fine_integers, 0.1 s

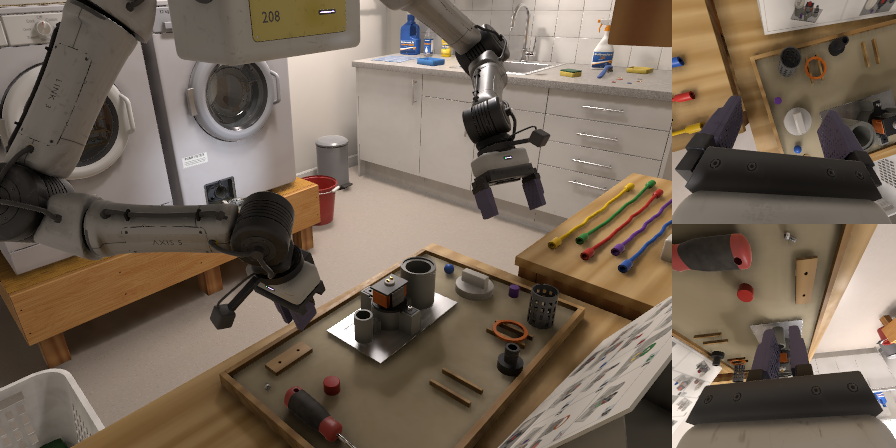R 279 -209 134, -7 31 -95, -99 -12 3, 16. L 388 230 192, 54 -25 -80, -42 -91 0, 94. Base. Camera 761 -579 570, -65 62 -43, 70 71 -4
27945,-20926,13445,-21866,19530,3830,1571,38785,23032,19242,27919,-6156,9301,9400,0,0,0

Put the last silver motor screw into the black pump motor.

27273,-22993,13483,-25172,16058,2417,1571,38780,23049,19239,27926,-6157,9298,9400,2,8,3
